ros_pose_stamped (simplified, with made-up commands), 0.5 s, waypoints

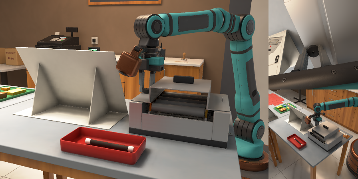R 821 -85 108, 0 0 -100, -39 92 0, 27. Camera 1440 533 296, -65 -73 -21, -75 67 3
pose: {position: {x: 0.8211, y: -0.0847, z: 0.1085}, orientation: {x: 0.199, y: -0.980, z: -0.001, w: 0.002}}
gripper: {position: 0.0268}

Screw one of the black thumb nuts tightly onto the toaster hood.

pose: {position: {x: 0.8220, y: -0.0844, z: 0.1086}, orientation: {x: 0.069, y: -0.998, z: -0.001, w: 0.002}}
gripper: {position: 0.0388}
